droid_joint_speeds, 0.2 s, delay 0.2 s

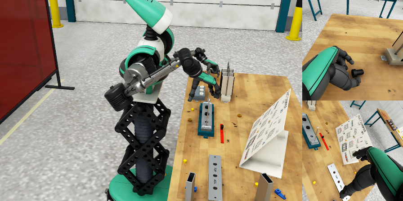R joints 119 106 -81 113 113 -92 -22, 313 -429 382, -2 -1 -100, 82 57 -2, 96, tips 15 -12 123, 21 106 124, 4 106 125, -13 107 122, -28 104 102. L joints 0 37 43 69 78 -77 -19, 388 561 40, 19 -62 -76, -95 -30 1, 25, tips 15 -19 124, 15 -75 125, 7 -43 74, -10 -40 66, -22 -39 60. Torso joints 345. Base. Camera 310 -1621 1012, -16 86 -49, 98 18 0

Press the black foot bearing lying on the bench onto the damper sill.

[0.00, 0.00, 0.00, 0.00, 0.00, 0.00, 0.00, 0.00, 0.000, 0.000, 0.000, 0.000, 0.000, 0.000, 0.000, 0.000, 0.000, 0.000, 0.000, 0.000, 0.000, 0.000, 0.000, 0.03, -0.01, -0.02, -0.08, 0.00, 0.03, -0.06, 0.74, 0.000, 0.000, 0.000, 0.000, 0.000, 0.000, 0.000, 0.000, 0.000, 0.000, 0.000, 0.000, 0.000, 0.000, 0.000, 0.000, 0.000, 0.000, 0.00]
